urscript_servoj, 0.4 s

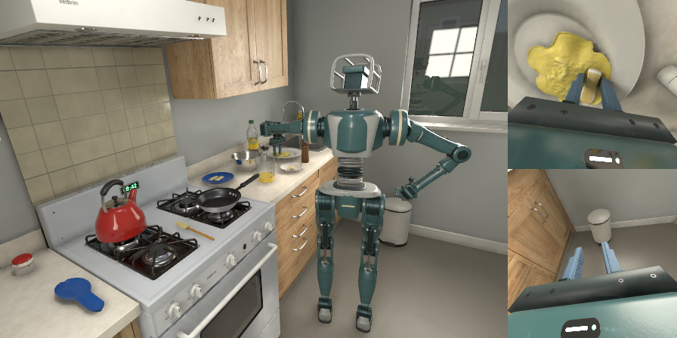R joints 22 66 -116 116 -65 -83 -46, 242 -304 796, 91 -2 -42, -4 -100 -2, 34. L joints 70 69 -77 70 -98 79 -133, 482 534 942, 5 5 -100, -72 70 0, 32. Torso joints 458. Base. Camera -1559 -27 1574, 88 33 -33, 33 -94 -6
servoj([0.3863, 1.1525, -2.0195, 2.0245, -1.1379, -1.4445, -0.7943]) # right
rq_move(176) # right
servoj([1.2143, 1.1982, -1.3380, 1.2276, -1.7061, 1.3842, -2.3134]) # left
rq_move(181) # left
set_torso([0.458])
set_base([0.000, 0.000, 0.0000])

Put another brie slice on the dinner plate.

servoj([1.2261, 1.2034, -1.3331, 1.2359, -1.7068, 1.4015, -2.3115]) # left
rq_move(179) # left
